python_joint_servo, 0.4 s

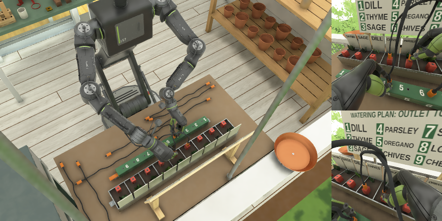R joints 76 26 -90 47 114 -30 10, 702 -122 916, 0 58 -81, 100 7 4, 1, tips 15 35 123, 16 57 126, 7 45 63, -10 43 56, -22 42 51. L joints 72 10 -99 77 22 -62 135, 610 -50 868, 32 -47 -82, -85 -53 -3, 1, tips 17 -35 124, 17 -57 125, 7 -45 63, -10 -43 56, -22 -42 51. Torso joints 442. Base. Camera 1137 -503 2206, -43 31 -85, 55 83 3
right.servo_j([1.329, 0.456, -1.570, 0.825, 1.991, -0.532, 0.182])
right.gripper.move(0.001)
right.move_thumb(0.015, 0.035, 0.123)
right.move_index(0.016, 0.057, 0.126)
right.move_middle(0.007, 0.045, 0.063)
right.move_ring(-0.010, 0.043, 0.056)
right.move_little(-0.022, 0.042, 0.051)
left.servo_j([1.259, 0.179, -1.728, 1.352, 0.384, -1.087, 2.352])
left.gripper.move(0.001)
left.move_thumb(0.017, -0.035, 0.124)
left.move_index(0.017, -0.057, 0.125)
left.move_middle(0.007, -0.045, 0.063)
left.move_ring(-0.010, -0.043, 0.056)
left.move_little(-0.022, -0.042, 0.051)
torso.move(0.442)
base.move(0.000, 0.000, 0.000)

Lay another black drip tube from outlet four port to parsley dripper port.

right.servo_j([1.313, 0.444, -1.558, 0.802, 1.997, -0.534, 0.159])
right.gripper.move(0.000)
right.move_thumb(0.018, 0.062, 0.112)
right.move_index(0.021, 0.029, 0.112)
right.move_little(-0.021, 0.041, 0.051)
left.servo_j([1.246, 0.173, -1.731, 1.340, 0.376, -1.081, 2.355])
left.gripper.move(0.000)
left.move_thumb(0.020, -0.062, 0.112)
left.move_index(0.021, -0.031, 0.112)
